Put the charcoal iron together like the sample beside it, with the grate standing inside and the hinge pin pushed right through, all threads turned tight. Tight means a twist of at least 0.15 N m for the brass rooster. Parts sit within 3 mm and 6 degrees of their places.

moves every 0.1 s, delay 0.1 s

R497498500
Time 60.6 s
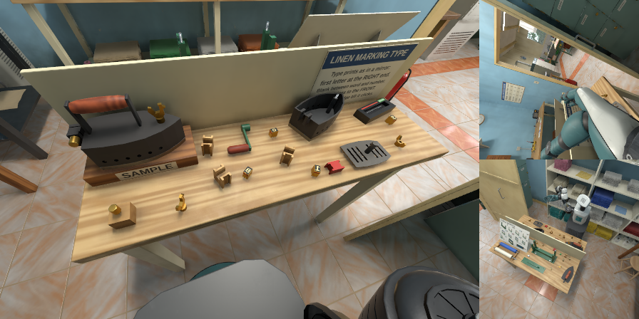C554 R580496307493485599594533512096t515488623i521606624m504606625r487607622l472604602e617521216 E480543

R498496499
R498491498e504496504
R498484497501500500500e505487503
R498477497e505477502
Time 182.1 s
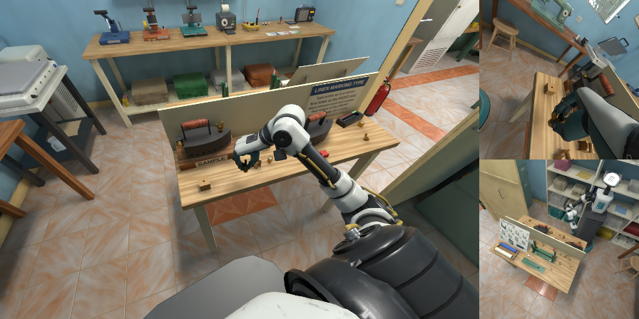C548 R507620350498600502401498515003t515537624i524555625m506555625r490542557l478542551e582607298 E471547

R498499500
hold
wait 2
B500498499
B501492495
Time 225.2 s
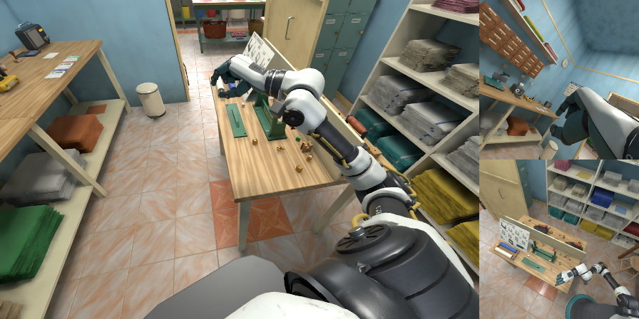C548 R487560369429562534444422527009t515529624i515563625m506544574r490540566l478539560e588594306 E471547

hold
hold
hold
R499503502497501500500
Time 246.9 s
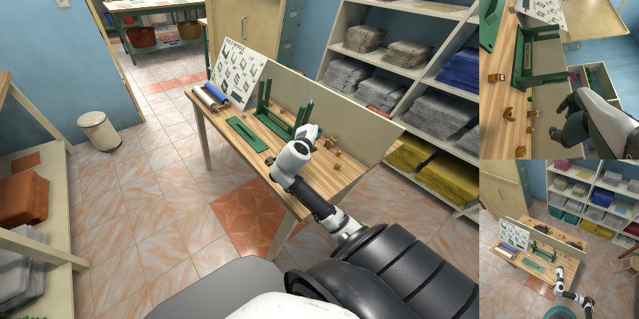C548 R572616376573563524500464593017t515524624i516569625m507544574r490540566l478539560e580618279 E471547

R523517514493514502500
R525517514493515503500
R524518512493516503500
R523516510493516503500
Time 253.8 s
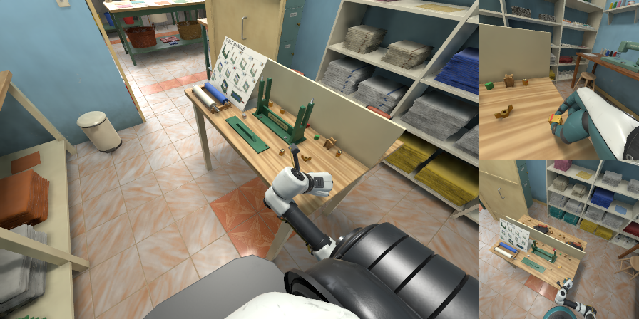C548 R572638348521582554598483486004t515533624i516559625m507545562r490543556l478542551e575625260 E471547

R495504480514509507500
R495506483513507506500
R496509487510505505500
R497512492507503504500
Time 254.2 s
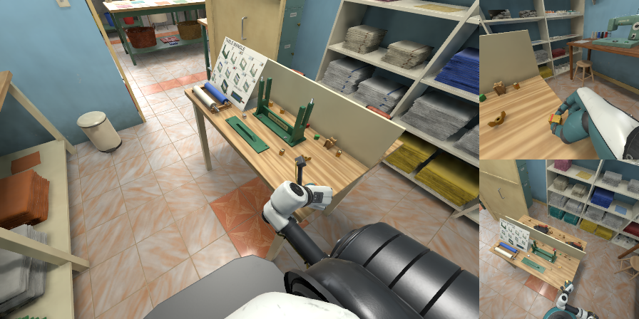C548 R570641341521571567596497473004t515533624i516559625m507545562r490543556l478542551e571627247 E471547

R499514497
R499512499
R499506500
Rt502512497
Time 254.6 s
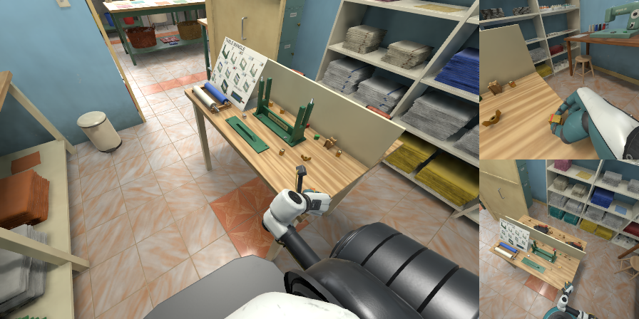C548 R570646340520569569596500472004t515533624i516559625m507545562r490543556l478542551e570627244 E471547

hold
hold
R499501500
R499503500
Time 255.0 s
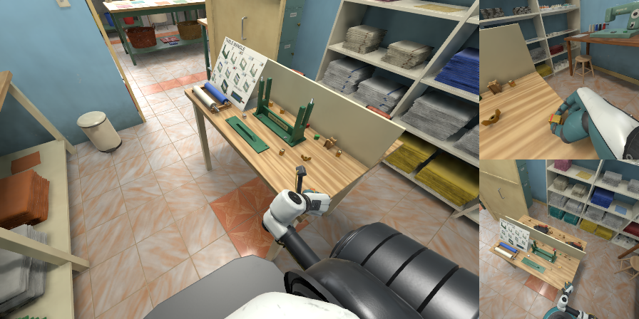C548 R570646340520570569596500472004t515533624i516559625m507545562r490543556l478542551e570627244 E471547

R499504500
R498504500
hold
hold
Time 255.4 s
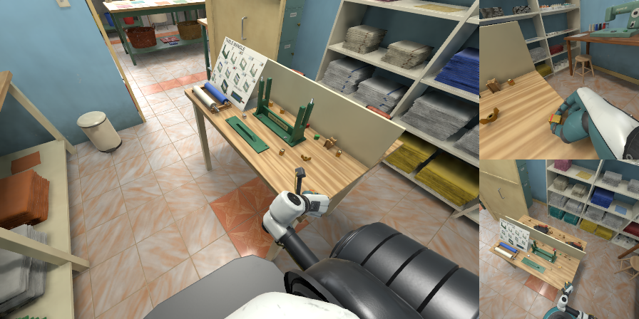C548 R570648340520570569596500472004t516533624i516559625m507545562r490543556l478542551e569627244 E471547

R499499500
hold
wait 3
R499499501
hold
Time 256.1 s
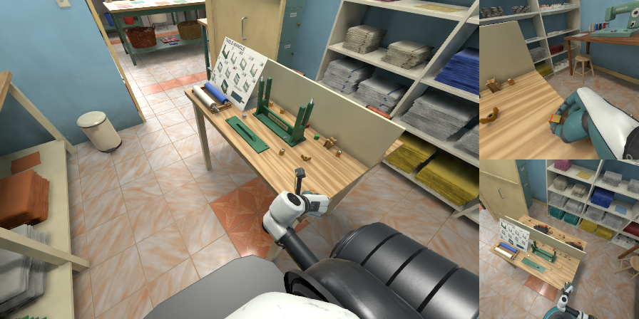C548 R570648340520570569596500472004t516533624i516559625m507545562r490543556l478542551e569627244 E471547

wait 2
Rt501506498i501495498
Rt499500500i500499500
Rt500498500i500502500
Rt500496500i500504500
Rt500492500i499509500m500500502r500499502l500499501
Rm500497504r500496503l501498505
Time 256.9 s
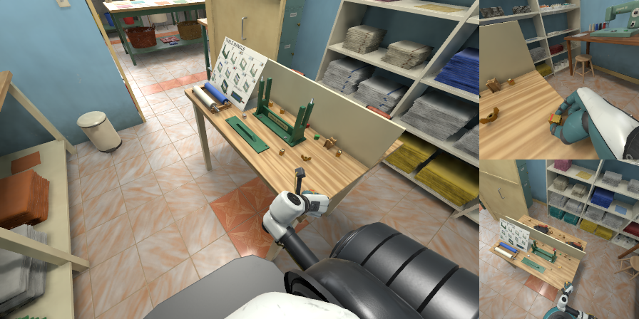C548 R570648340520570569596500472009t516530624i516562625m507545562r490543556l478542551e569627244 E471547

Rt499496500m499499508r500499505l500499503
Rm499498508r500499504l501498503
Rm500500506r500501505l501498503
Rm500501504
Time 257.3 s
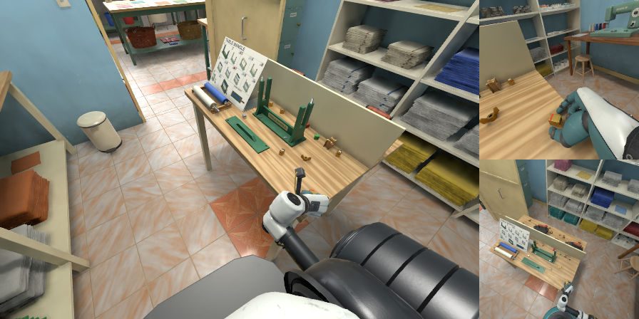C548 R570648340520570569596500472017t515524624i515570626m506543571r490541561l478539555e569627244 E471547

R498497498m500501502r500501503l500500502
R497494495m500501502r500500502l500500501
R496492492m500500501l500500501
R496490492l500500501
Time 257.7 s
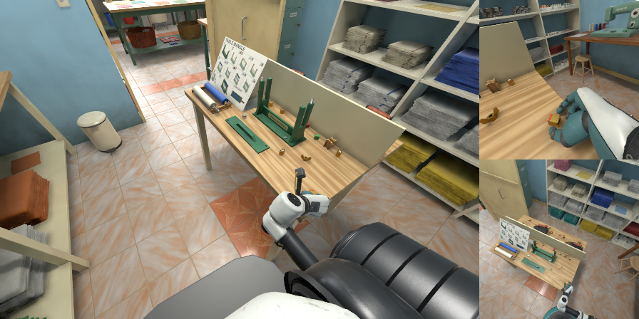C548 R569647338520570569596500472017t515524624i515570626m506544574r490541565l479538558e569627242 E471547

R496488490r500499501
R495485487
R495485486
R496487488l501501501
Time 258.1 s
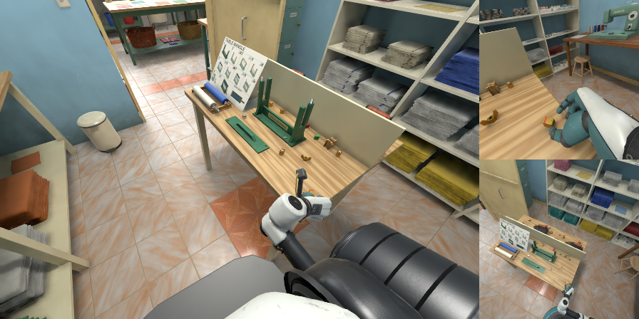C548 R568642334520570569596500472017t515524624i515570626m506543574r490540566l478538559e568627240 E471547

R497491492
hold
R498498500
hold
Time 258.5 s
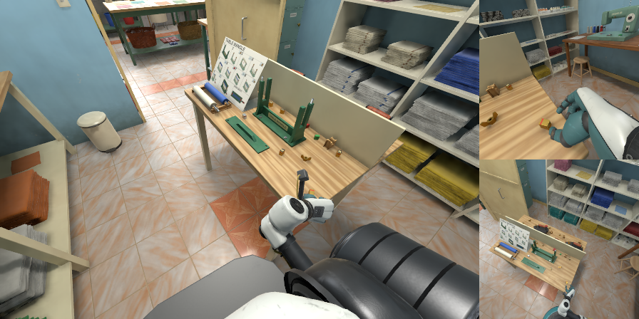C548 R567640331520570569596500472017t515524624i515570626m506543574r490540566l479539560e566627237 E471547

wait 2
R497496504499497500500
R495494509497493500500
R492491514496489500500
R490491518495485499500
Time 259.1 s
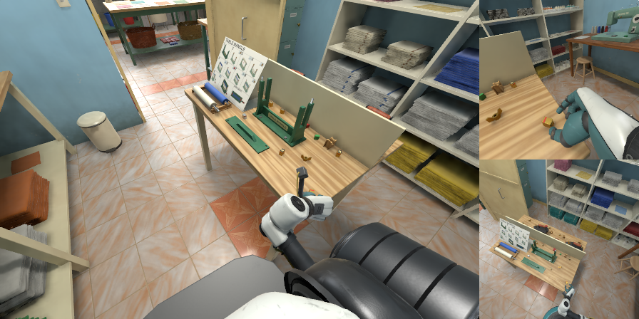C548 R566639334516571568598499478017t515524624i515570626m506543574r490540566l479539560e567627238 E471547

R488491521494483499500
R486493523493482500500
R485494524493481500500
R485496525494480499500
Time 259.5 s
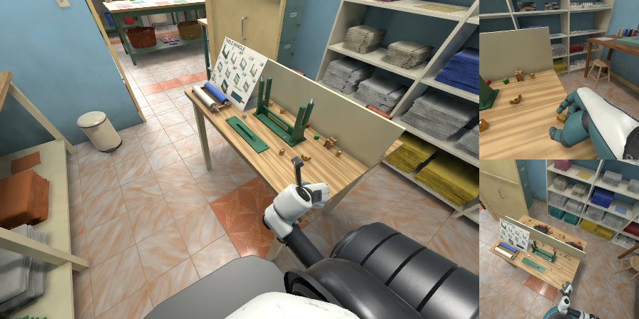C548 R561636342501577564600498501017t515524624i515570626m506543574r490540566l479539560e572626245 E471547

R484498525494481499500
R483500524493482500500
R482501524493481500500
R483502524493481499500
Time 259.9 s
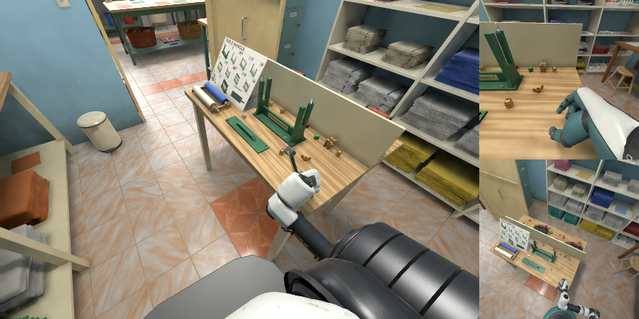C548 R555636352485583554596499528017t515524624i515570626m506543574r490540566l479539560e579623254 E471547

R483502524493481499500
R483502523493481500500
R483502523494481500500
R484503522494481500500
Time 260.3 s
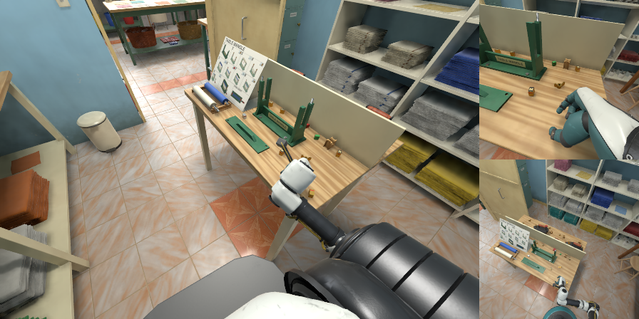C548 R548638361473588540585502553017t515524624i515570626m506543574r490540566l479539560e584619264 E471547

R484502521494481500500
R485501520494481501500
R486501520494481501500
R487501519494481501500
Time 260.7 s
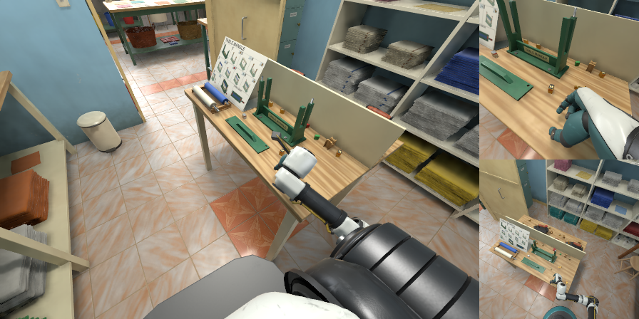C548 R541639370463590522566509575017t515524624i515570626m506543574r490540566l479539560e589613276 E471547

R488500518494481501500
R490499517495481501500
R492498516495481501500
R494497514495481501500
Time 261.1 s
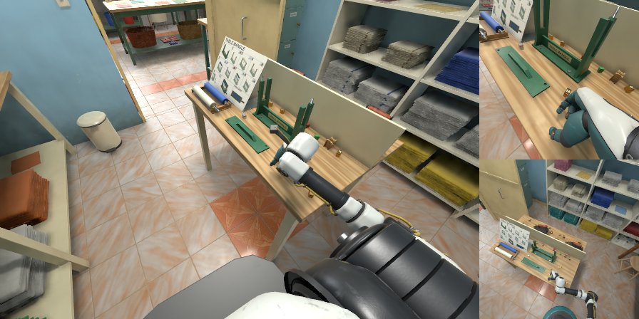C548 R538640375459591506546516587017t515524624i515570626m506543574r490540566l479539560e590609283 E471547

R495497513496481502500
R497497512497481503500
R499497510497481503500
R501496508497481503500
